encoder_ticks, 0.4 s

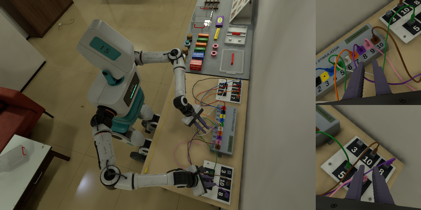R joints 100 56 -111 77 -81 42 -13, 671 -355 106, 57 20 -79, 49 -86 13, 20. L joints 98 5 -101 84 -117 65 57, 595 -76 125, 59 -16 -79, -46 -87 -16, 20. Torso joints 311. Base. Camera 594 -500 1129, -28 45 -85, 95 28 -17
3190,2682,788,2922,1124,2529,1898,20,3167,2108,895,3003,721,2790,2701,20,311,0,0,2048

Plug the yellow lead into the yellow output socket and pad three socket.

3299,2742,770,3065,1065,2730,1885,19,3233,2243,915,3160,874,2895,2530,20,310,0,0,2048
